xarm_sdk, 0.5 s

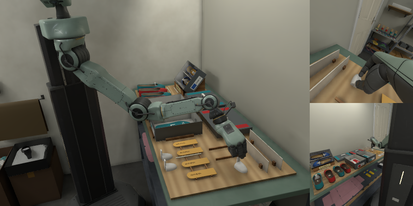R 712 471 84, 7 24 -97, 97 -26 0, 4, tips 20 39 148, 21 73 150, 8 52 90, -13 48 80. Base. Camera 1294 -286 767, -78 46 -41, 54 84 -7
arm.set_servo_cartesian([712.3, 470.7, 83.6, 179.8, -14.4, 75.0])
arm.set_gripper_position(29)
arm.move_thumb(19.5, 39.5, 148.2)
arm.move_index(21.4, 72.7, 150.0)
arm.move_middle(7.7, 52.2, 89.8)
arm.move_ring(-13.3, 48.4, 79.7)
base.move(0.0, 0.0, 0.0)

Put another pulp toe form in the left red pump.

arm.set_servo_cartesian([711.7, 470.6, 76.0, 179.8, -14.5, 75.0])
arm.set_gripper_position(30)
arm.move_thumb(19.6, 39.3, 148.3)
arm.move_index(21.3, 73.0, 150.0)
arm.move_middle(7.7, 52.2, 89.9)
arm.move_ring(-13.0, 48.3, 80.0)
base.move(-0.1, 0.0, 0.0)
